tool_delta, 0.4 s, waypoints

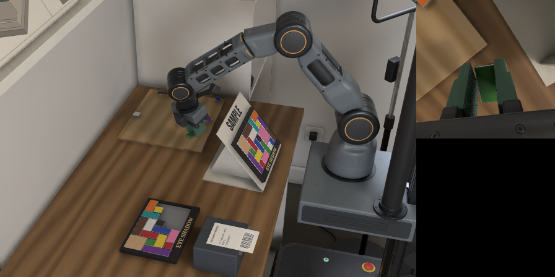R -32 1008 1511, 22 94 25, 72 1 -69, 22. Base. Camera 1111, 0 57 82, 100 -1 0

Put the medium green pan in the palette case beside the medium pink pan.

R397583450481500550478
